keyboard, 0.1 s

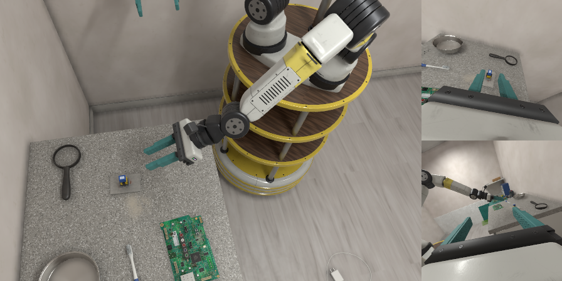R -127 712 918, 19 7 -98, -98 13 -18, 110. L -116 811 417, -84 52 -18, -21 -1 98, 36. Camera 953, 5 86 51, 100 -6 0

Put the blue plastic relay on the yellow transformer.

esc
